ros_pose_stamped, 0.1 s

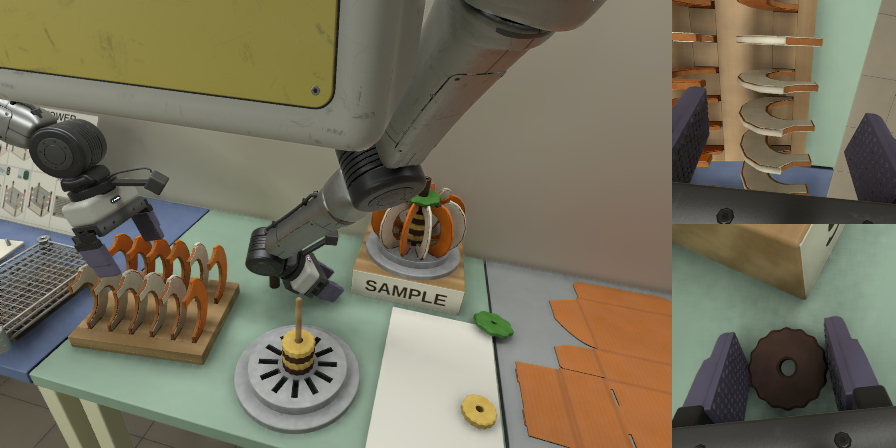R 402 -19 23, 44 -63 -64, -82 -57 0, 52. L 180 260 195, 0 -34 -94, -100 0 0, 94. Base. Camera -245 -170 577, 84 19 -52, 25 -97 6
right_pose: {position: {x: 0.4024, y: -0.0187, z: 0.0233}, orientation: {x: 0.804, y: -0.419, z: 0.376, w: 0.194}}
right_gripper: {position: 0.0516}
left_pose: {position: {x: 0.1798, y: 0.2597, z: 0.1954}, orientation: {x: 0.696, y: -0.697, z: 0.123, w: 0.123}}
left_gripper: {position: 0.0940}
base: {forward: 0.0000, left: 0.0000, turn_left: 0.000}

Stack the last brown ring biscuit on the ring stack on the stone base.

right_pose: {position: {x: 0.4024, y: -0.0186, z: 0.0333}, orientation: {x: 0.804, y: -0.419, z: 0.376, w: 0.194}}
right_gripper: {position: 0.0436}
left_pose: {position: {x: 0.1796, y: 0.2595, z: 0.1956}, orientation: {x: 0.696, y: -0.697, z: 0.123, w: 0.123}}
